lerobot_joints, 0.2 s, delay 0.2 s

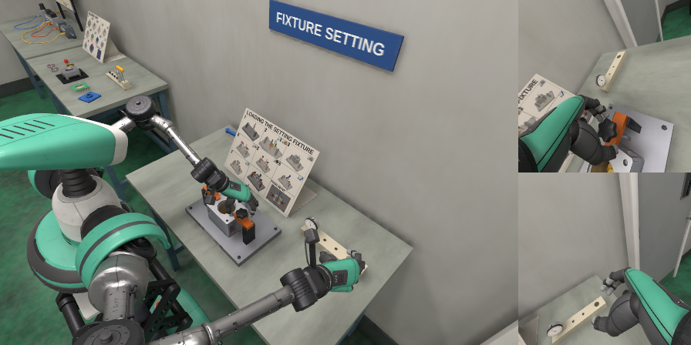R joints 48 129 -56 113 131 -16 43, 437 -526 288, 59 49 -64, 64 -77 1, 44, tips 15 17 124, 24 76 125, 7 77 125, -10 40 66, -21 39 59. L joints 109 8 -101 103 67 -60 68, 412 -166 154, 0 0 -100, -80 61 0, 50, tips 15 -14 124, 24 -79 125, 6 -79 126, -10 -40 66, -21 -39 60. Torso joints 275. Base. Camera 8 -691 963, 50 53 -68, 73 -68 0
{"right_j1.pos": 48.0, "right_j2.pos": 128.9, "right_j3.pos": -55.8, "right_j4.pos": 113.1, "right_j5.pos": 131.5, "right_j6.pos": -15.9, "right_j7.pos": 42.8, "right_grip.pos": 46, "right_thumb_x.pos": 15.0, "right_thumb_y.pos": 17.0, "right_thumb_z.pos": 124.4, "right_index_x.pos": 23.5, "right_index_y.pos": 76.3, "right_index_z.pos": 124.9, "right_middle_x.pos": 6.5, "right_middle_y.pos": 76.6, "right_middle_z.pos": 125.2, "right_ring_x.pos": -9.8, "right_ring_y.pos": 40.2, "right_ring_z.pos": 65.7, "right_little_x.pos": -21.5, "right_little_y.pos": 39.2, "right_little_z.pos": 59.4, "left_j1.pos": 108.8, "left_j2.pos": 8.1, "left_j3.pos": -100.7, "left_j4.pos": 102.8, "left_j5.pos": 66.9, "left_j6.pos": -60.2, "left_j7.pos": 67.7, "left_grip.pos": 52, "left_thumb_x.pos": 15.2, "left_thumb_y.pos": -14.2, "left_thumb_z.pos": 124.2, "left_index_x.pos": 24.0, "left_index_y.pos": -78.9, "left_index_z.pos": 125.4, "left_middle_x.pos": 6.4, "left_middle_y.pos": -79.3, "left_middle_z.pos": 125.7, "left_ring_x.pos": -9.6, "left_ring_y.pos": -40.1, "left_ring_z.pos": 65.6, "left_little_x.pos": -21.4, "left_little_y.pos": -39.1, "left_little_z.pos": 59.6, "t1.pos": 274.7, "forward.pos": 0.0, "left.pos": 0.0, "turn_left.pos": 0.0}

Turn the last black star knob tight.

{"right_j1.pos": 47.8, "right_j2.pos": 128.9, "right_j3.pos": -55.6, "right_j4.pos": 113.1, "right_j5.pos": 131.4, "right_j6.pos": -16.0, "right_j7.pos": 43.0, "right_grip.pos": 46, "right_thumb_x.pos": 15.1, "right_thumb_y.pos": 16.8, "right_thumb_z.pos": 124.4, "right_index_x.pos": 23.5, "right_index_y.pos": 76.7, "right_index_z.pos": 125.4, "right_middle_x.pos": 6.5, "right_middle_y.pos": 76.3, "right_middle_z.pos": 125.3, "right_ring_x.pos": -9.8, "right_ring_y.pos": 39.8, "right_ring_z.pos": 65.5, "right_little_x.pos": -21.1, "right_little_y.pos": 39.2, "right_little_z.pos": 59.4, "left_j1.pos": 102.8, "left_j2.pos": -7.1, "left_j3.pos": -95.0, "left_j4.pos": 91.4, "left_j5.pos": 62.0, "left_j6.pos": -96.3, "left_j7.pos": 108.5, "left_grip.pos": 49, "left_thumb_x.pos": 15.2, "left_thumb_y.pos": -16.7, "left_thumb_z.pos": 124.2, "left_index_x.pos": 24.0, "left_index_y.pos": -76.5, "left_index_z.pos": 125.4, "left_middle_x.pos": 6.4, "left_middle_y.pos": -76.3, "left_middle_z.pos": 125.7, "left_ring_x.pos": -9.6, "left_ring_y.pos": -40.1, "left_ring_z.pos": 65.7, "left_little_x.pos": -21.0, "left_little_y.pos": -38.9, "left_little_z.pos": 59.7, "t1.pos": 274.2, "forward.pos": 0.1, "left.pos": 0.0, "turn_left.pos": 0.0}
